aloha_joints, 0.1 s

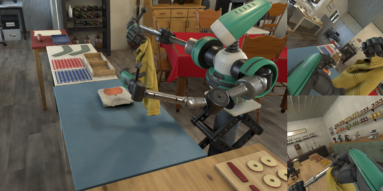R joints -67 124 97 88 161 -49 1, 520 -86 1290, -31 86 -40, 82 46 36, 0, tips 14 47 121, 23 57 125, 4 55 124, -12 51 122, -28 54 109. L joints 85 14 -54 42 140 -79 9, 582 -36 1150, -71 -70 -8, -70 72 0, 67, tips 15 -5 124, 21 -88 125, 4 -88 125, -12 -88 122, -28 -90 109. Torso joints 233. Base. Camera 989 1004 1596, -36 -81 -46, -92 38 4
[1.485, 0.239, -0.938, 0.728, 2.449, -1.378, 0.161, 0.70, 0.015, -0.005, 0.124, 0.021, -0.088, 0.125, 0.004, -0.088, 0.125, -0.012, -0.088, 0.122, -0.028, -0.090, 0.109, -1.174, 2.158, 1.699, 1.527, 2.803, -0.861, 0.020, 0.00, 0.014, 0.047, 0.121, 0.023, 0.057, 0.125, 0.004, 0.055, 0.124, -0.012, 0.051, 0.122, -0.028, 0.054, 0.109, 0.233, 0.000, 0.000, 0.000]

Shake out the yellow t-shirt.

[1.440, 0.276, -0.938, 0.871, 2.437, -1.297, 0.207, 0.71, 0.015, -0.005, 0.124, 0.021, -0.088, 0.125, 0.004, -0.088, 0.125, -0.012, -0.088, 0.122, -0.027, -0.090, 0.109, -1.174, 2.158, 1.699, 1.527, 2.803, -0.861, 0.020, 0.00, 0.021, 0.078, 0.101, 0.020, 0.035, 0.115, 0.004, 0.047, 0.120, -0.012, 0.051, 0.122, -0.028, 0.054, 0.109, 0.234, 0.000, 0.000, 0.000]
